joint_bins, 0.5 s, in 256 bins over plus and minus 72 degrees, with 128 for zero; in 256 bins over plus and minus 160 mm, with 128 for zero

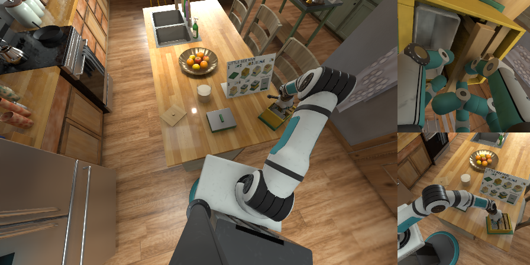R joints 12 57 82 -45 25 93, 732 -222 168, 29 -37 -88, 33 -83 46, 36, tips 0 -35 147, 14 -3 147, -13 -17 93, -15 15 150, -33 -11 147. Torso joints 964. Base. Camera 2 203 968, 40 12 -91, 29 -96 0

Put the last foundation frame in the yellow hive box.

127 132 120 142 138 112 33 128 128 128 128 128 128 128 128 128 128 128 128 128 128 128 128 128 128 128
